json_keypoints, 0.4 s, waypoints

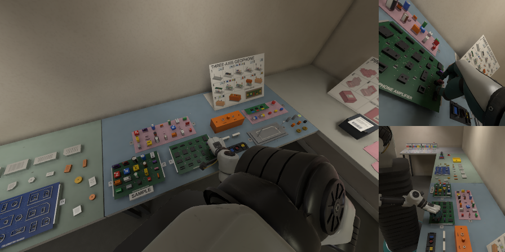R 264 -407 33, 17 -25 -95, 90 -37 25, 7, tips 14 32 124, 15 64 125, 6 44 69, -10 41 62, -22 39 57. Base. Head -41 52. Camera 46 -55 737, 47 -41 -78, -66 -75 0
{"arm": {"points": [243.8, -377.6, 147.7, 251.8, -402.3, 29.7, 275.9, -412.1, 36.5], "thumb": [14.3, 31.9, 123.6], "index": [15.2, 64.0, 125.2], "middle": [6.2, 43.6, 69.1], "ring": [-9.8, 41.0, 62.4], "little": [-21.7, 39.5, 56.5]}, "base": [0.0, 0.0, 0.000], "head": [-0.720, 0.900]}

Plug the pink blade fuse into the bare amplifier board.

{"arm": {"points": [244.0, -377.4, 163.9, 251.9, -402.1, 45.9, 276.2, -412.0, 52.7], "thumb": [15.4, 31.4, 124.8], "index": [15.2, 63.0, 125.2], "middle": [6.2, 43.6, 71.1], "ring": [-9.8, 41.0, 64.4], "little": [-21.6, 39.5, 58.5]}, "base": [-0.1, 0.1, 0.000]}
